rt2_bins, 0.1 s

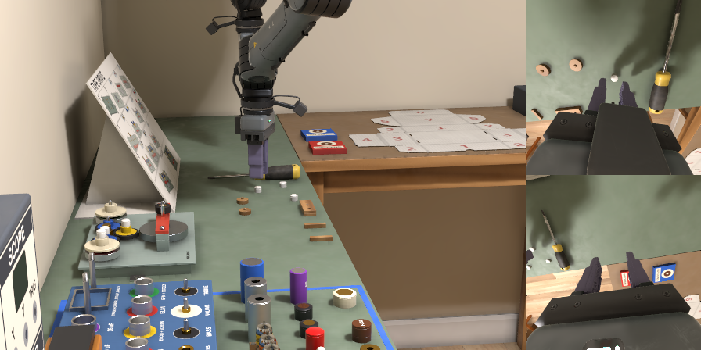R 144 -229 182, 0 0 -100, 1 -100 0, 46. L 149 67 49, 1 1 -100, -33 -95 -1, 27. Base. Camera 267 1793 526, -7 -96 -27, -100 8 -2

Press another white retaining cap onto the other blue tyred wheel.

0 128 128 128 128 128 128 131 128 129 122 128 128 128 182 128 128 128
